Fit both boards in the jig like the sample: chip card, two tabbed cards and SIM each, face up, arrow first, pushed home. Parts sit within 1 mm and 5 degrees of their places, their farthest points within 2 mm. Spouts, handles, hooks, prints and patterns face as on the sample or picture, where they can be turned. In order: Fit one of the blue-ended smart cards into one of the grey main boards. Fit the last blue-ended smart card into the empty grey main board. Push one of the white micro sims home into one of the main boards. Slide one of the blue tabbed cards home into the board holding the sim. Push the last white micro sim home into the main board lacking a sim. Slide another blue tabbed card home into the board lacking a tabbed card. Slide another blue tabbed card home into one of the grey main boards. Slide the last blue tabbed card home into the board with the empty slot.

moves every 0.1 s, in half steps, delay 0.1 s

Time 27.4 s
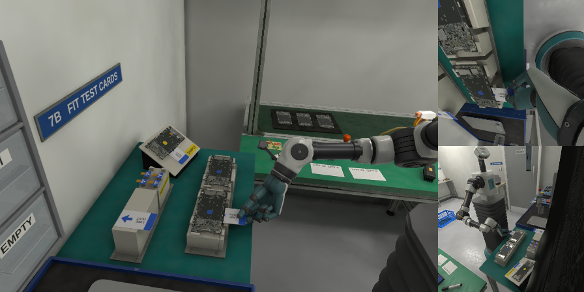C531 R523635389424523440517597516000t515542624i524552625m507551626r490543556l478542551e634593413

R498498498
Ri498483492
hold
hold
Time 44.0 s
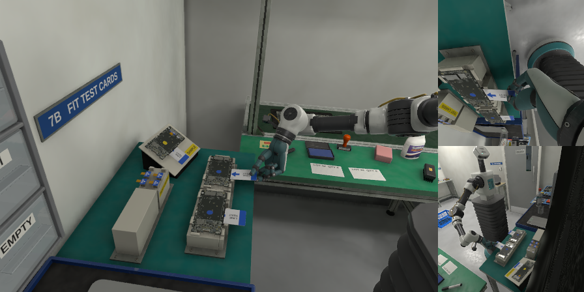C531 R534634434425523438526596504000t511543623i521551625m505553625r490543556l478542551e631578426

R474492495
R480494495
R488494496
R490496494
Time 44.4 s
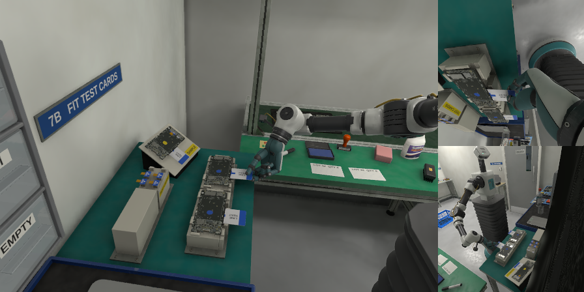C531 R531633434424522439526597504000t511543623i521551625m505553625r490543556l478542551e629579426

R492496494
hold
hold
R488500496
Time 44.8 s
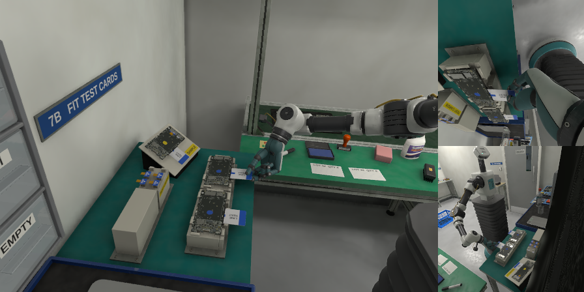C531 R531633434424522439526597504000t512543623i521551625m505553625r490543556l478542551e629579426

R486504498
R484502497
R484498497
R486496498
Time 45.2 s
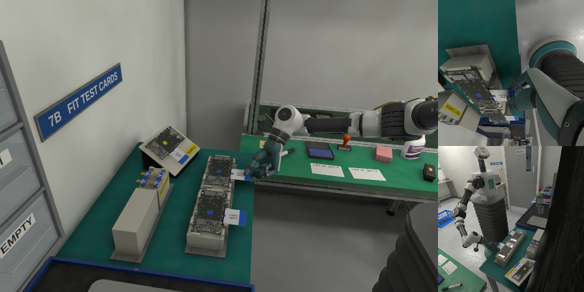C531 R529634435424522439525597504000t511543623i521551625m505553625r490543556l478542551e627580425

R488496496
hold
hold
R490496496
R488496496
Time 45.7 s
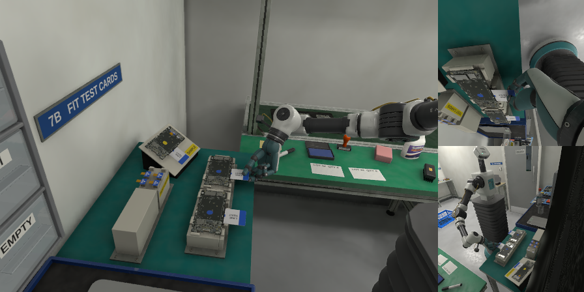C531 R528634435424522439525597504000t511543623i521551625m505553625r490543556l478542551e626581424

hold
hold
R492496494500500502500
R492498494500500504500
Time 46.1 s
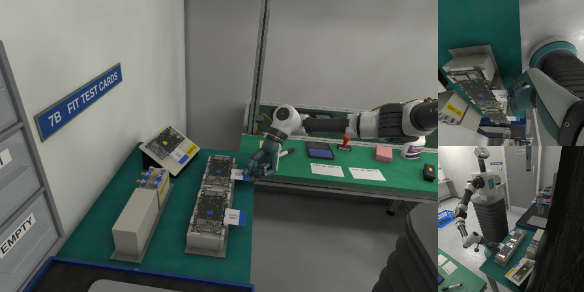C531 R528634435424522439526597504000t511543623i521551625m505553625r490543556l478542551e625581424

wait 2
R492496494
hold
R498498498500500500500
hold
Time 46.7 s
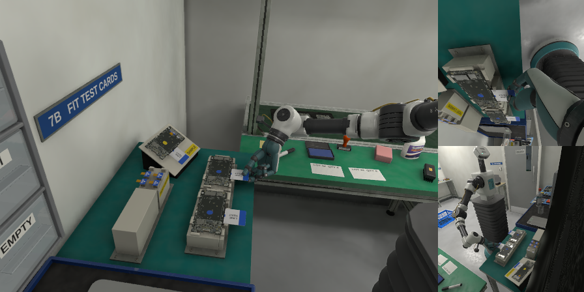C531 R528635435424521439524597504000t511543623i521551625m505553625r490543556l478542551e626581424

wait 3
R500498498
hold
hold
Rt506530484i498484492
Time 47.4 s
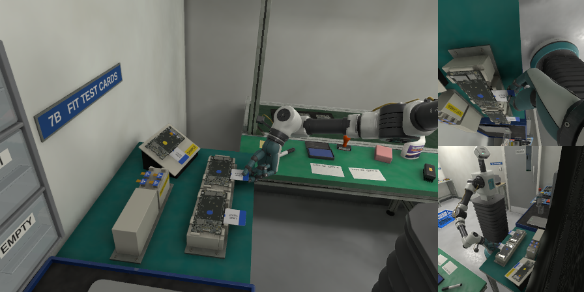C531 R528635435424521439524597504000t512543623i521551625m505553625r490543556l478542551e626581424

R498496496t505524489i499487494m500487493
R496494496t501508497i500496498m500495498
R492492494t500499500i499501500m499501500
R490494494502500502500t499497500i497503500m497503500
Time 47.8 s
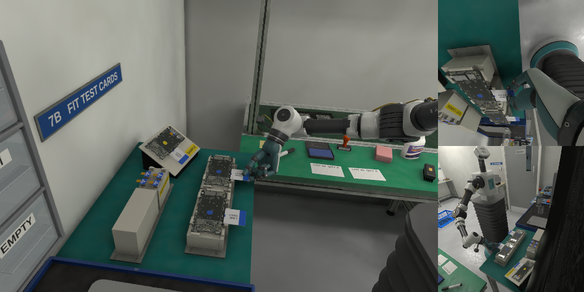C531 R529635435424521439524597503000t512542623i523552625m508554626r490543556l478542551e626581424

Rt500495500i499504500m499504500
Rt502488501i500513501m499510500r500499502l501498502
R500496498t503490501i501511500m500509500r500498506l501497503
Ri502507500m500505500r500500505l500498505
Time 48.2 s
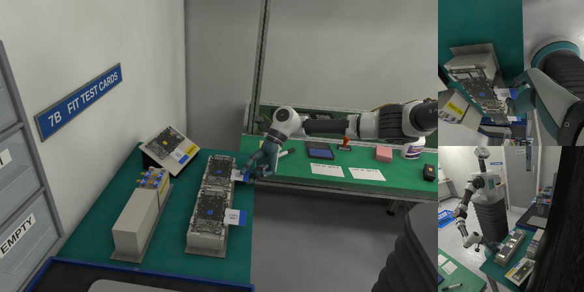C531 R527634434424521439524597504013t512534624i522561626m506561626r490542558l479540552e626581424

Rr500499503
Rt501499500r500500502l500500502
Rl501500502
Rr500500502
R502498498r500500502l500500502
R504498498l500500502
